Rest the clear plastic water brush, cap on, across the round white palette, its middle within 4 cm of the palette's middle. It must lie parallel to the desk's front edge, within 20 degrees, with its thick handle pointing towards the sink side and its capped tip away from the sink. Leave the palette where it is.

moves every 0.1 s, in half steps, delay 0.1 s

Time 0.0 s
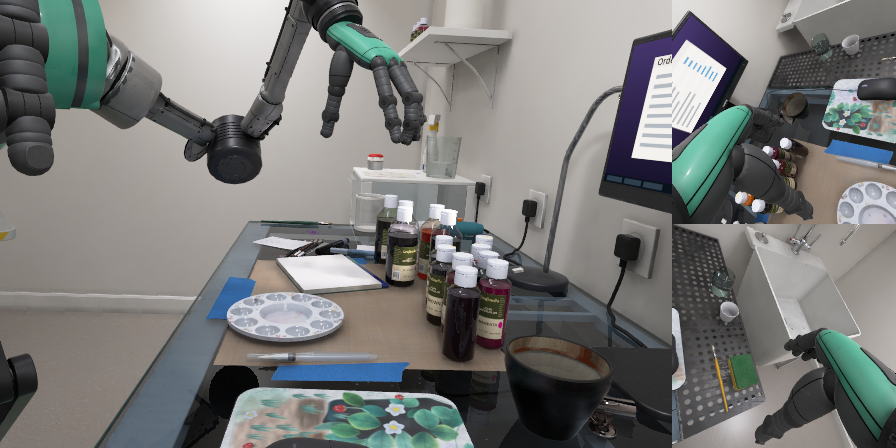C512 R463501298499600501573501432096t515488623i521606624m504606625r487607622l472604602e368456277 L510499398501600500427501568096t515512623i521394624m504394625r487393622l472396602e457511462

hold
Lm500502500
Li498500500m500519499r500511501l500502501
Li496500500m500544485r500542494l502524507
Li495500500m502555462r502563467l506554496
Lm502541456r503550448l507561468
Li498500500m502517469r502523457l505538455
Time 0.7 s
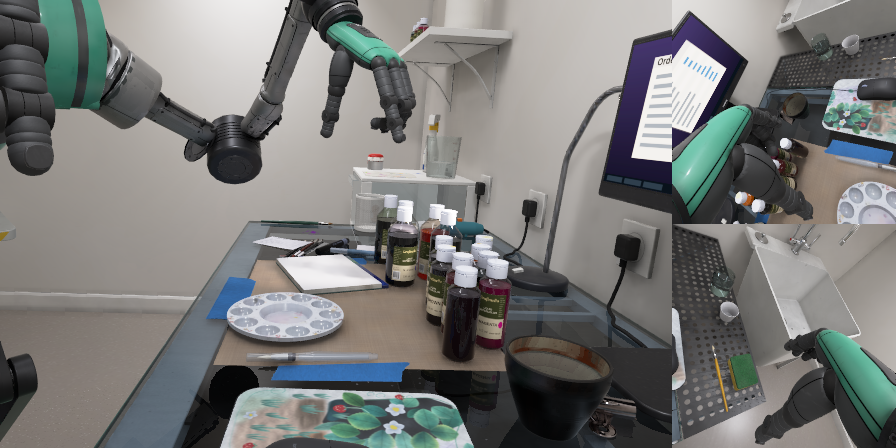C512 R463501298499600501573501432096t515488623i521606624m504606625r487607622l472604602e368456277 L510499398501600500426501568073t515512623i516395624m505453591r489457590l477451597e457511462

Ll501511465
Lm500501494l500500486
Li500501500m500500496r500499495l500499494
L498504496500504500500t500494501i500506501
L497512492500512500500t500489501i500511501
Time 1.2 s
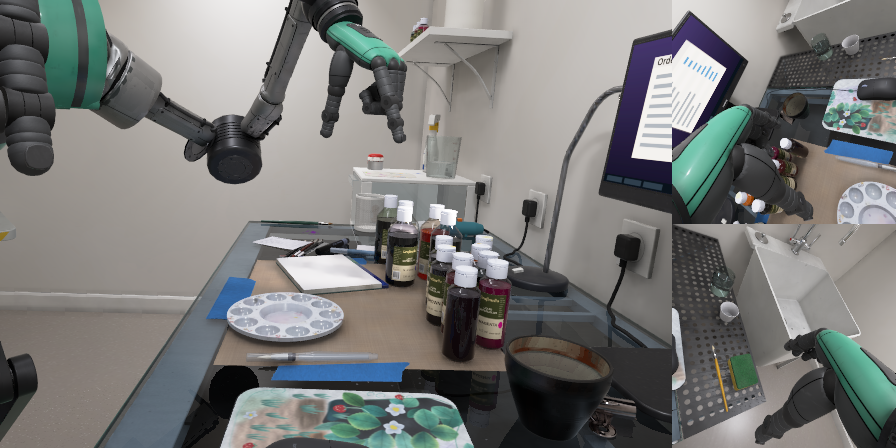C512 R463501298499600501573501432096t515488623i521606624m504606625r487607622l472604602e368456277 L510499398501600500427501568069t515511623i516397624m506456575r490460567l478461561e457511462

L496524485500518500500t500488501i500514498
L496536481500522500500t500489499i500514492
L496548479500524500500t500489493i500514484
L494556481500526500500t500488485i500511485
L494566479500526500500t501490484i501510491
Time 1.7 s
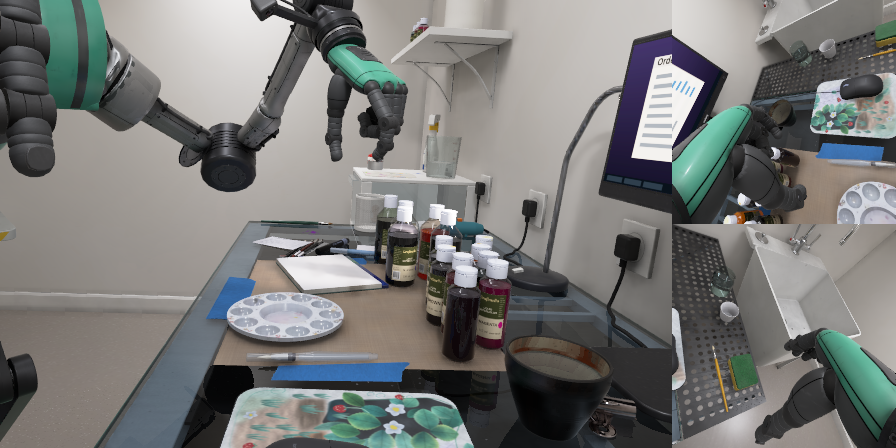C512 R463501298499600501573501432096t515488623i521606624m504606625r487607622l472604602e368456277 L509509394501600500442500581036t516490618i516421610m506456575r490460566l478461560e454516461

R498498500 L494572481500526500500t501491489i502510498
L496576481500526500500t501488495i501505500
L496576483498524500500t500492499i500502500
L496576485498524502500t500494498i501508497m500500498r500500499l501500498
L495576487500522500500t500502500i500502500m500500499r501500500l501500500
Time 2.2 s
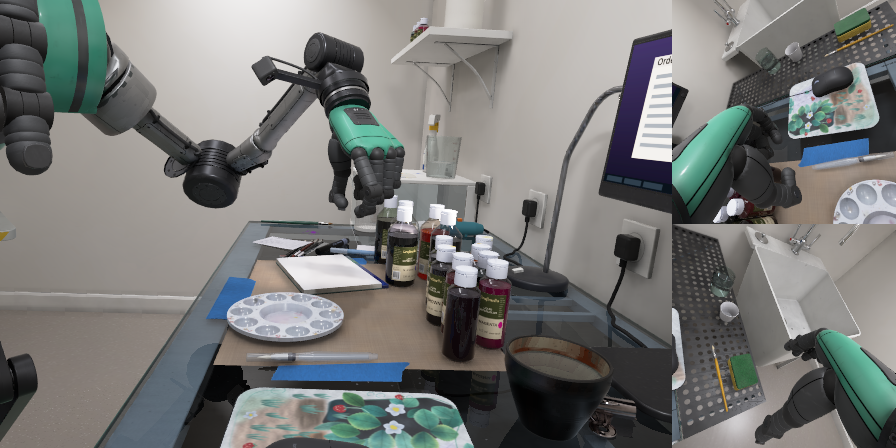C512 R463501298499600501573501432096t515488623i521606624m504606625r487607622l472604602e368456276 L508526389500600500459500591019t517477607i517430608m506456575r490460566l478461560e449522460

L497578490500522500500t500501500r501500500
L497576490500522500500t500499500i500501500r499500500
L497576492500522500500t501489496i502511495m500500498r499500498l500500498
L497574492500520500500t501498500i500499500m500500501r499500500l500500499
L497570494500516500500t500501501r500500501
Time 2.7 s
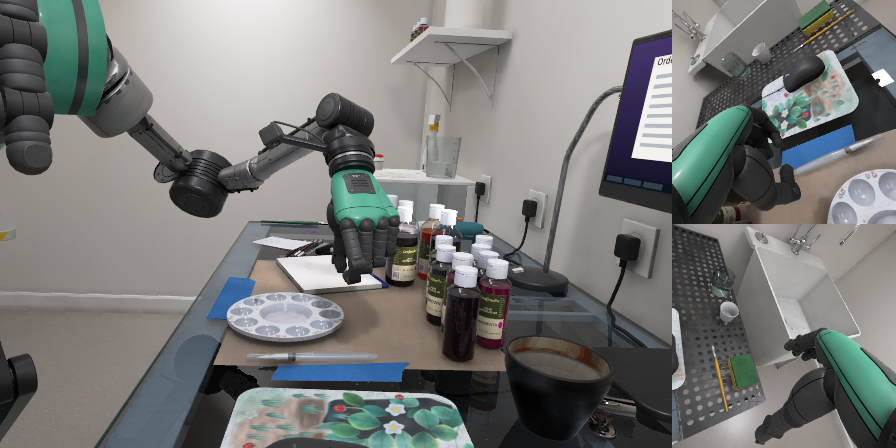C512 R463501298499600501573501432096t515488623i521606624m504606625r487607622l472604602e368456276 L507546386500600500478500598009t517472605i518438605m506456572r490460565l479461559e444527460

L498560496500512500500l500500501
L498550498500508500500
L500540498
L500526500
hold
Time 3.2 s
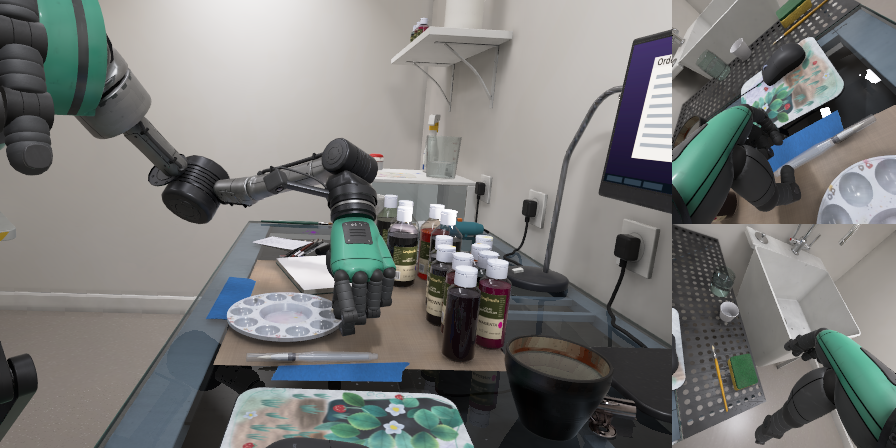C512 R463501298499600501573501432096t515488623i521606624m504606625r487607622l472604602e368456276 L507560386500600500486500599016t517475606i517431607m506456574r490460566l478461560e441529458

hold
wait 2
L498502500
L496518498
L494534495
L494540497
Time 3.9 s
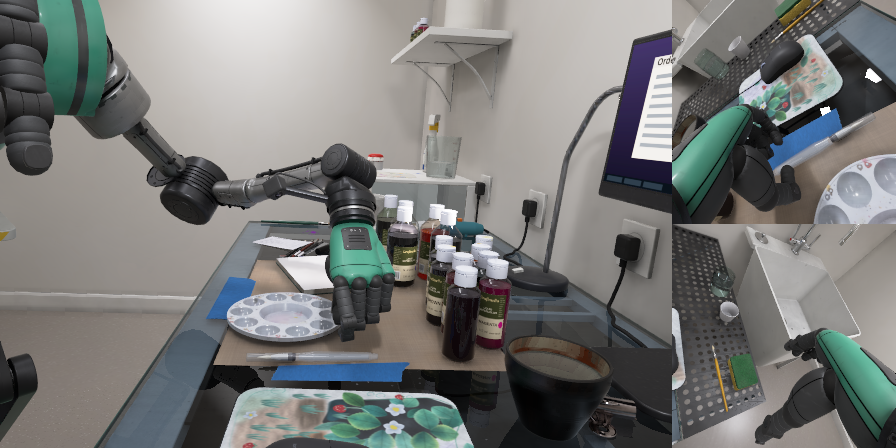C512 R463501298499600501573501432096t515488623i521606624m504606625r487607622l472604602e368456276 L507562385500600500486500599016t517475606i517431607m506456574r490460566l478461560e441530458

L498536500
L498528500
L500520500
L500510500
hold
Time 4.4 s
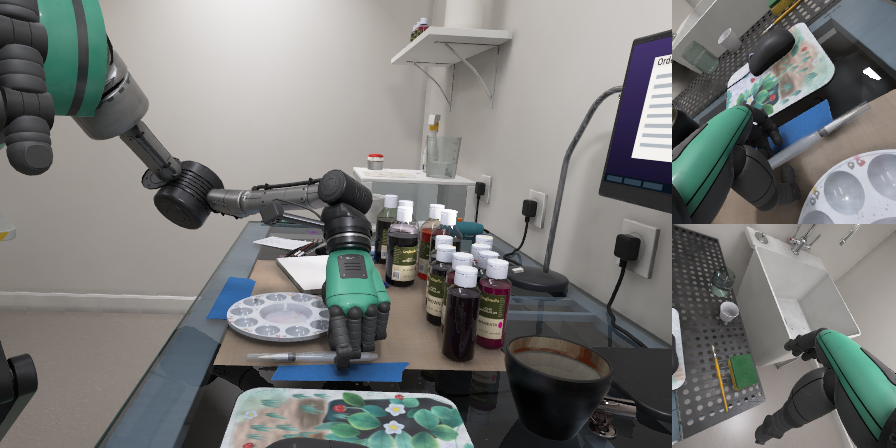C512 R463501298499600501573501432096t515488623i521606624m504606625r487607622l472604602e368456276 L506570385500600500486500599016t517475606i517431607m506456574r490460566l478461560e438532457

hold
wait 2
Lt500495500i500505500
hold
Lt501496500
Lt501498500i501505500
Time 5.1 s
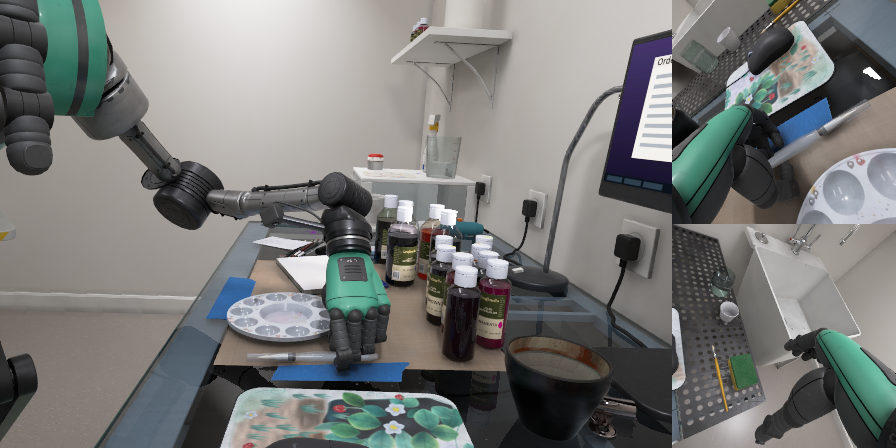C512 R463501298499600501573501432096t515488623i521606624m504606625r487607622l472604602e368456276 L506570385500600500486500599010t517471606i518435608m506456574r490460566l478461560e438532457

Li501505500
Lt500498500i501505500
Lt500497500i500505500
Lt500496500i500505500
Lt500501499i500501499
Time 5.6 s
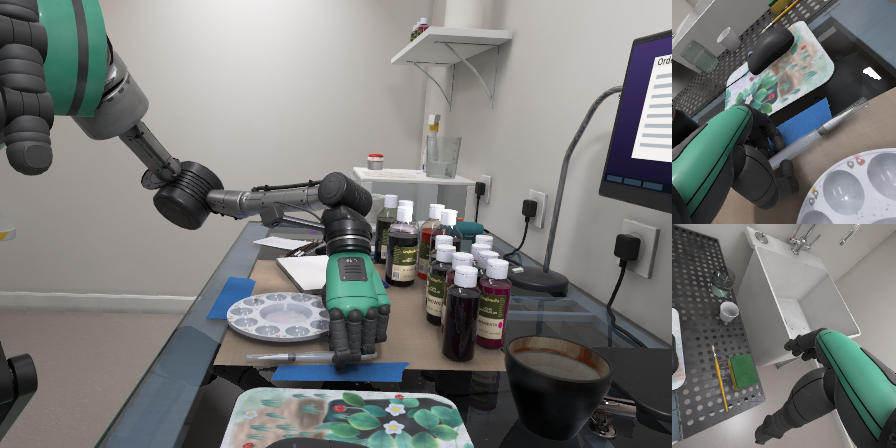C512 R463501298499600501573501432096t515488623i521606624m504606625r487607622l472604602e368456276 L506570385500600500486500599004t518468607i518442608m506456574r490460566l478461560e438532457

Lt500499498i500502498m500500499r500500499l500500499
Lt500496497i501505497m500500497r500500497l501500497
Lt501494497
L498496500t500494498i501506498m500500497r500500497l501499497
L498490500m500500497r500500497l501499497
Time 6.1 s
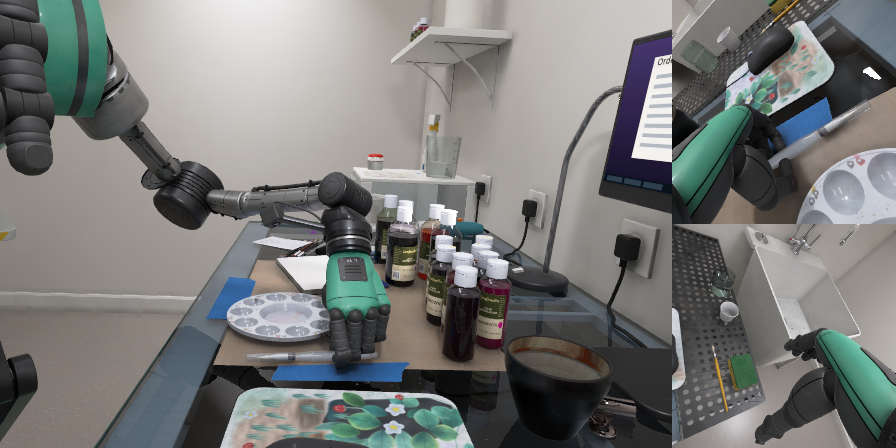C512 R463501298499600501573501432096t515488623i521606624m504606625r487607622l472604602e368456276 L506570385500600500486500599002t518467606i518442608m506456571r490460563l479461557e438532457

L500482500t500495498m500500497
L500478500i501506497m500500497r500500497l500500498
L500472500
L500470500m500500497r500499497l500500498
L500474500
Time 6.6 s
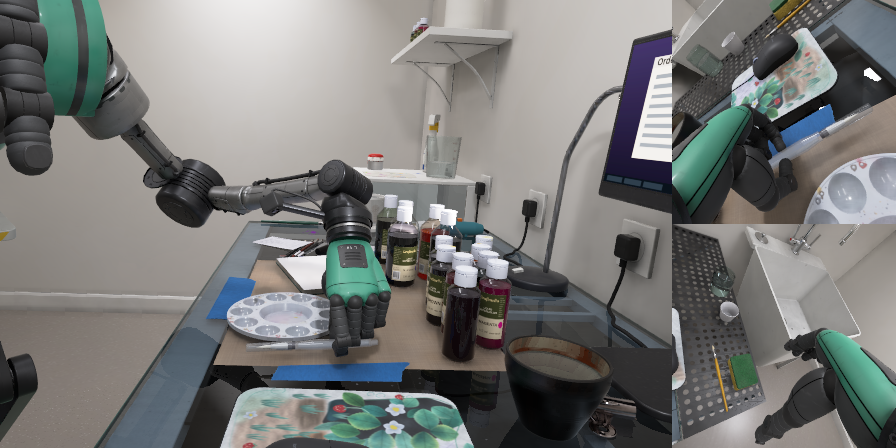C512 R463501298499600501573501432096t515488623i521606624m504606625r487607622l472604602e368456276 L506565385500600500486500599002t517467606i518443608m506456567r490460560l479460554e439531458

Lm500500497r500499498l500499498
hold
Lm500499498r500499498l500499499
hold
L498496504500510500500
L491492511498526500500r500498499l500499500
